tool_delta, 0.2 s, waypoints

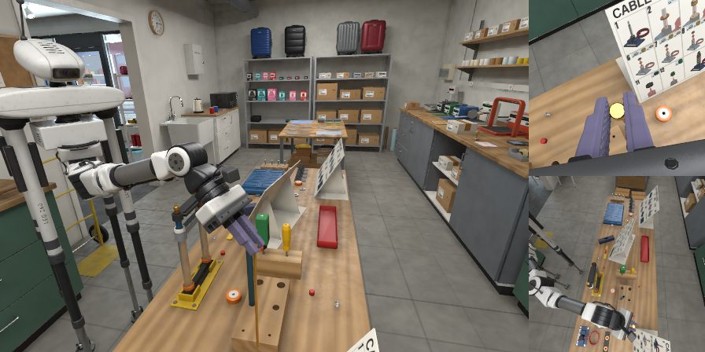R -28 321 466, 61 72 -34, -48 -2 -88, 15. Base. Camera 685, -1 35 94, 100 3 0

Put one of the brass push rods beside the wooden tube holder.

R493500507500500500485 B500500500
